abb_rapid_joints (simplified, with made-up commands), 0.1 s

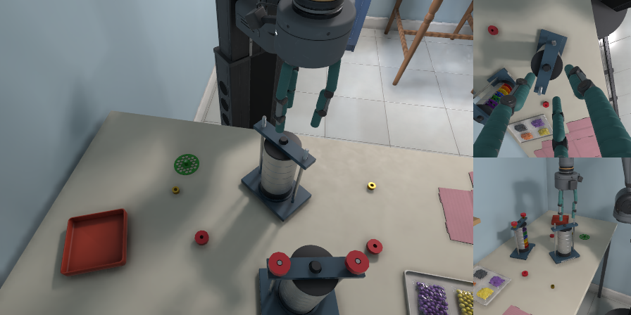R joints 44 -12 2 116 -20 72 -120, 401 -253 264, 0 0 -100, -93 38 0, 60. Torso joints 796. Base. Camera 668 -539 657, -50 30 -81, 54 84 -2
MoveAbsJ [43.7,-11.6,2.5,115.9,-20.3,72.3,-120.0], v10, fine, tool0;
g_MoveTo 60.4;
Set_torso [796.4];
Set_base [0.0,0.0,0.0];

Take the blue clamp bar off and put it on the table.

MoveAbsJ [44.3,-11.3,3.7,117.7,-19.7,68.9,-119.8], v100, fine, tool0;
Set_base [0.1,0.1,0.0];
